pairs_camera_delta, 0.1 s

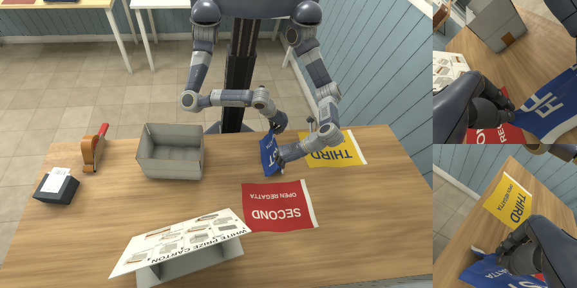R 280 -80 1010, -4 54 84, 100 -1 5, 0, tips 15 38 126, 21 52 126, 4 52 126, -13 47 122, -27 49 109. L 284 69 916, -3 54 84, 100 -1 5, 0, tips 15 -38 126, 23 -51 126, 4 -49 127, -13 -47 122, -28 -49 109. Base. Camera 1745, 3 -54 -84

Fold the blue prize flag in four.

R: position x=+3 y=-15 z=-17 rotation rx=+0.1 ry=-0.3 rz=-0.4 thumb thumb_x=+2 thumb_y=+19 thumb_z=-7 index index_x=-1 index_y=-12 index_z=-5 middle middle_x=+1 middle_y=-7 middle_z=-3 ring ring_x=+0 ring_y=+1 ring_z=+0 little little_x=+0 little_y=+0 little_z=+0 | L: position x=+5 y=-15 z=-15 rotation rx=+0.3 ry=-0.1 rz=-0.4 thumb thumb_x=+2 thumb_y=-23 thumb_z=-8 index index_x=-2 index_y=+12 index_z=-4 middle middle_x=+1 middle_y=+5 middle_z=-3 ring ring_x=+0 ring_y=+0 ring_z=+0 little little_x=+0 little_y=+0 little_z=+0 | base forward=+0 left=+0 turn_left=+0.0
